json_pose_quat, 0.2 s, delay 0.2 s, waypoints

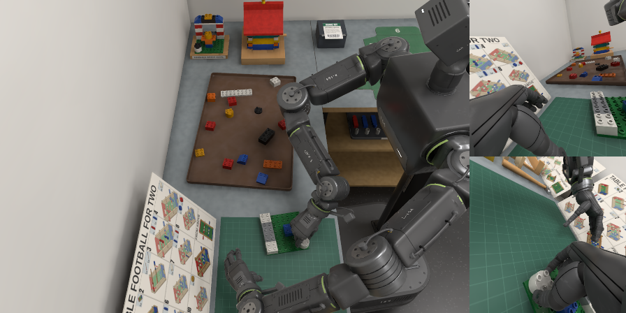R 401 170 33, 0 0 -100, 87 50 0, 16, tips 13 19 104, 13 58 105, 6 38 52, -8 35 47, -18 35 43. L 577 229 66, -28 -51 -81, -56 78 -30, 81, tips 13 10 103, 18 -89 104, 3 -90 105, -11 -90 102, -24 -88 86. Base. Camera 626 634 1093, -5 -61 -79, -99 14 -5
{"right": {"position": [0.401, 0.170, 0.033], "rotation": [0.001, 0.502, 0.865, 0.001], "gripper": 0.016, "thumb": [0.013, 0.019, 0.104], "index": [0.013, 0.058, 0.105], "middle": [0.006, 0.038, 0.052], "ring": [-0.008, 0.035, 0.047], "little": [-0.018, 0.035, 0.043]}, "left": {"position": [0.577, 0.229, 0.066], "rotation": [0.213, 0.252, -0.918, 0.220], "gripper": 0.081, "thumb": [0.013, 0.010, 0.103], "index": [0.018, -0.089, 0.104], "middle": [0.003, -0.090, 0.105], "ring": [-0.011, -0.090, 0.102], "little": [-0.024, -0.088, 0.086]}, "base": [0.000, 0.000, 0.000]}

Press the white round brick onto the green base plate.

{"right": {"position": [0.402, 0.168, 0.033], "rotation": [0.002, 0.497, 0.868, -0.003], "gripper": 0.001, "thumb": [0.014, 0.033, 0.101], "index": [0.014, 0.045, 0.101], "ring": [-0.008, 0.035, 0.048], "little": [-0.018, 0.034, 0.043]}, "left": {"position": [0.577, 0.228, 0.066], "rotation": [0.213, 0.253, -0.918, 0.220]}, "base": [0.000, -0.001, 0.001]}
